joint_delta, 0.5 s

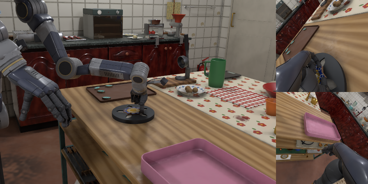R joints 37 16 7 129 26 -115 -27, 352 -346 211, 0 0 -100, 100 0 0, 96, tips 15 -12 123, 21 106 124, 4 106 125, -13 107 122, -28 104 102. L joints -22 45 18 44 -49 -95 102, 569 200 23, 0 0 -100, 5 -100 0, 19, tips 17 -23 107, 17 -69 108, 6 -45 64, -10 -42 58, -22 -41 52. Torso joints 584. Base. Camera 635 -970 497, -7 95 -31, 100 8 2

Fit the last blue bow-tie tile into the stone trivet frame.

L499496501505500497503485t500497499i501505498m500500501r500500500l500500500 B500500500
